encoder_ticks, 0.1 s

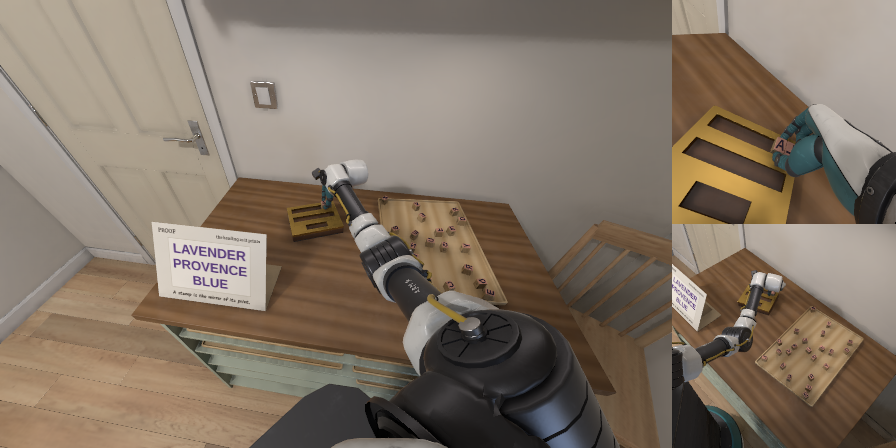R joints 43 29 57 28 -62 14, 630 -487 899, 12 23 -97, 90 -44 1, 10, tips 15 30 124, 15 65 125, 6 45 63, -10 42 56, -22 41 51. Torso joints 364. Base. Head -40 42. Camera 69 -58 1470, 55 -47 -69, -64 -77 2
2541,2380,2691,2367,1347,2205,10,15,30,124,15,65,125,6,45,63,-10,42,56,-22,41,51,364,0,0,2048,1593,2531

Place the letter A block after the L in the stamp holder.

2541,2380,2691,2366,1348,2205,13,15,29,124,15,68,125,6,45,63,-10,41,57,-21,41,51,364,0,0,2048,1595,2530
